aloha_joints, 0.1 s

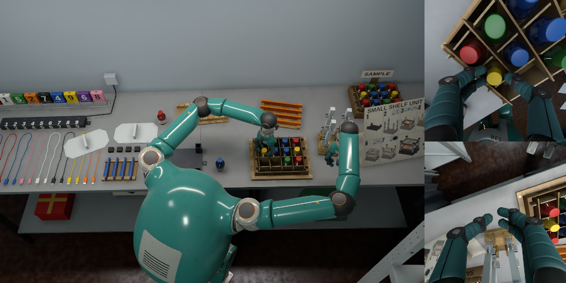R joints 133 92 -93 86 107 -96 -84, 533 -416 151, -1 -1 -100, -27 96 0, 8, tips 0 -13 145, 12 11 146, -12 12 146. L joints 129 24 -75 79 -81 93 -21, 477 -106 84, 0 1 -100, -23 -97 -1, 30, tips 0 25 146, 12 -23 146, -12 -23 146. Torso joints 344. Base. Camera -420 -466 1551, 46 34 -82, 53 -85 -5
[2.250, 0.427, -1.316, 1.380, -1.415, 1.621, -0.359, 0.24, 0.000, 0.025, 0.146, 0.012, -0.023, 0.146, -0.012, -0.023, 0.146, 2.319, 1.599, -1.621, 1.497, 1.866, -1.677, -1.460, 0.06, 0.000, -0.013, 0.145, 0.012, 0.011, 0.146, -0.012, 0.012, 0.146, 0.344, 0.000, 0.000, 0.000]

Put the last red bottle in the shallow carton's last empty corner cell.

[2.251, 0.427, -1.316, 1.380, -1.415, 1.621, -0.359, 0.28, 0.000, 0.027, 0.145, 0.012, -0.026, 0.146, -0.012, -0.026, 0.146, 2.319, 1.599, -1.621, 1.497, 1.866, -1.677, -1.459, 0.06, 0.000, -0.012, 0.145, 0.012, 0.011, 0.146, -0.012, 0.012, 0.146, 0.344, 0.000, 0.000, 0.000]
